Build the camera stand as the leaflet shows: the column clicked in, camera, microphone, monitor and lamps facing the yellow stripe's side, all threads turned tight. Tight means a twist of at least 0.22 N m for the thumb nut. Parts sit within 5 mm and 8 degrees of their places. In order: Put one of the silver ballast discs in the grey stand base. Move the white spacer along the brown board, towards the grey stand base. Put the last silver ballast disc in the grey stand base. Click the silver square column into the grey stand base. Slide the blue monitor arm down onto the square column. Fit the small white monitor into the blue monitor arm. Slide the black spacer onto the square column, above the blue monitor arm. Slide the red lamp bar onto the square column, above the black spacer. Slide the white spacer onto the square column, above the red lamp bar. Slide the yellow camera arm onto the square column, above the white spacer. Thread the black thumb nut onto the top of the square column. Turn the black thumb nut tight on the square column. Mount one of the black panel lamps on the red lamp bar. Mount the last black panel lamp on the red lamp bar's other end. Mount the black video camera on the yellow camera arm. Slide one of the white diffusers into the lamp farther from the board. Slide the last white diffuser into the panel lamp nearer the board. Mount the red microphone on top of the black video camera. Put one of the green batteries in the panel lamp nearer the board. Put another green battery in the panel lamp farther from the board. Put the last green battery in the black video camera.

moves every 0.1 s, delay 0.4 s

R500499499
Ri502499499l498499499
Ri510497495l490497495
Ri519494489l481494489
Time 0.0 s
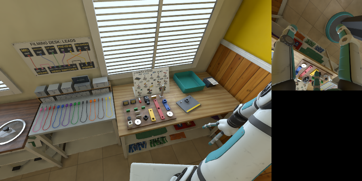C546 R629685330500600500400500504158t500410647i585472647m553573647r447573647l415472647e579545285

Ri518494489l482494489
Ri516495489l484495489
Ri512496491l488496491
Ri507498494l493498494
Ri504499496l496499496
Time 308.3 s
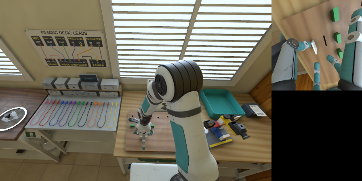C546 R512710347500600501596499528064t500460646i613463629m524532647r477532646l387463629e526553309

R501519499499499500500
R501521498
R501517499
R501511499
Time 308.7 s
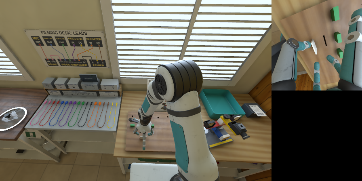C546 R512711347500600501596499528064t500460646i613463629m524532647r477532646l387463629e526554310

R501505499
hold
hold
hold
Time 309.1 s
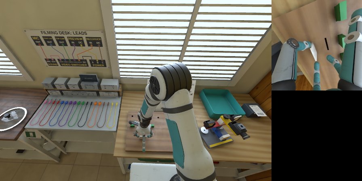C546 R512719347501600499596500529064t500460646i613463629m524532647r477532646l387463629e524560315

Rt500503500m498497500r502497500
Rt500506500m496494500r504494500
Rt500509500m494492500r506492500
Rt500510500m494491500r506491500
Rt500502499m498498499r501498499
Rt500505497i497501503m498497498r503495497l503501502
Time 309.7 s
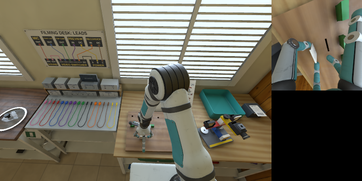C546 R512721347500600500596500529061t500462646i613463629m523531647r477531646l387463629e523561317

Rt500509495i494502506m497496496r505491495l506502505
Ri493503506m497496497l506502505
R501494499t500509497i493503506m497496498r505490496l506502505
R501485499i494502505l506502505
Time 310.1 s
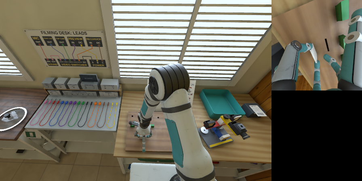C546 R512721347500600500596500529048t500467647i613463629m517524646r481528647l388463630e523561317

R503479499i494502505r504489496l506502505
R508476498i494502504l506502504
R519475498i497501502l506502504
R533475497
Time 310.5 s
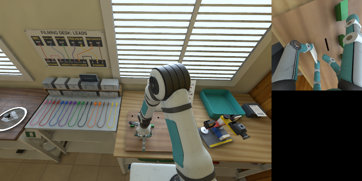C546 R512719347500600500596500529043t500469645i605466636m514520643r482528646l395466636e524561316

R546476496i497501502l505502503
R554476495
R557477495
R558477495r504488496l503501501
